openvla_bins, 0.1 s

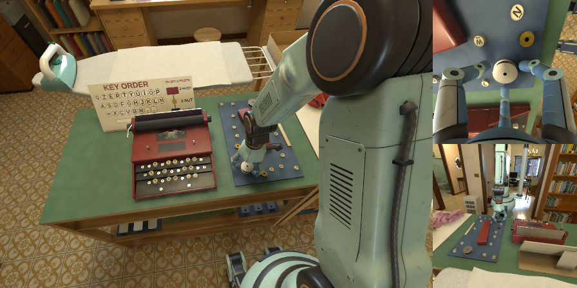R 121 80 742, 1 56 83, -45 74 -50, 57, tips 0 -37 146, 32 18 146, -32 18 146. Base. Head -8 56. Camera 1515, 0 -56 -83

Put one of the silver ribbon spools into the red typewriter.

128 129 130 128 128 128 104 128 128 128 128 128 128 128 128 128 128 128 128 128 128
